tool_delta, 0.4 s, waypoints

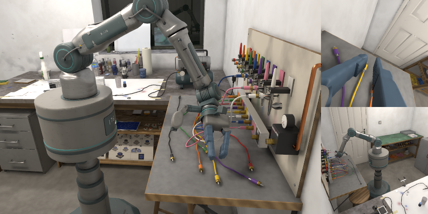R 151 432 630, -7 52 -85, -99 -14 0, 19. Base. Camera 1363, -2 38 92, 100 4 0

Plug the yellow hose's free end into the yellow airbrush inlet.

R466492513498499501499 B500500500
